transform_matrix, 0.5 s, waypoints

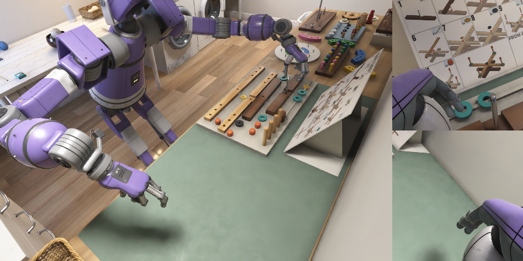R 511 -396 173, 0 0 -100, 91 41 0, 96, tips 15 -12 123, 24 105 124, 6 106 125, -10 40 66. L 580 454 88, 0 -31 -95, -100 1 0, 46, tips 15 -16 124, 24 -77 125, 6 -77 125, -10 -40 66. Base. Camera 876 -542 736, -49 52 -70, 79 61 -10
right matrix: -0.415 0.910 0.004 0.511 0.910 0.415 0.004 -0.396 0.002 0.005 -1.000 0.173; gripper: 0.096; thumb: 0.015 -0.012 0.123; index: 0.024 0.105 0.124; middle: 0.006 0.106 0.125; ring: -0.010 0.040 0.066
left matrix: -0.006 -1.000 0.001 0.580 -0.951 0.006 -0.309 0.454 0.309 -0.003 -0.951 0.088; gripper: 0.046; thumb: 0.015 -0.016 0.124; index: 0.024 -0.077 0.125; middle: 0.006 -0.077 0.125; ring: -0.010 -0.040 0.066
base: 0.000 0.000 0.000

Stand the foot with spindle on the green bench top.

right matrix: -0.415 0.910 0.004 0.511 0.910 0.415 0.004 -0.395 0.002 0.005 -1.000 0.173; middle: 0.005 0.106 0.125
left matrix: 0.003 -1.000 0.003 0.582 -0.970 -0.003 -0.244 0.453 0.244 -0.002 -0.970 0.041; index: 0.024 -0.076 0.126
